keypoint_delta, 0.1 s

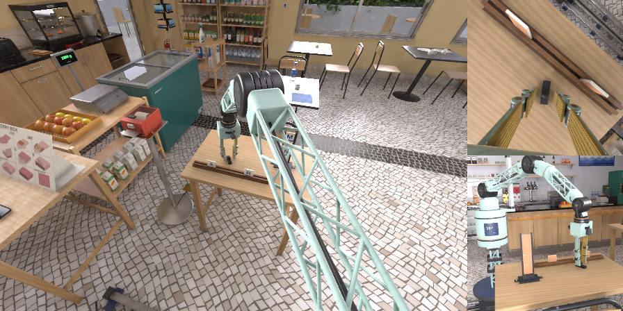R -29 834 899, 0 100 -1, -97 0 -23, 50. Base. Camera 880, 0 68 73, 100 0 0

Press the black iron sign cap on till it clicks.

R500514499500500502500500502 B500500500
